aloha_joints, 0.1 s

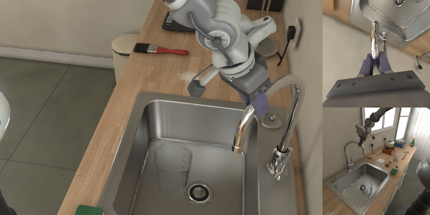R joints 2 56 10 77 3 22 -41, 720 86 490, 43 18 -88, -62 77 -14, 23. Torso joints 461. Camera 632 -496 980, -14 73 -67, 98 19 0
[0.033, 0.971, 0.182, 1.337, 0.053, 0.385, -0.717, 0.25, 0.461]

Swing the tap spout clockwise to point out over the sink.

[-0.173, 0.905, -0.021, 1.459, 0.111, 0.293, -0.432, 0.23, 0.461]
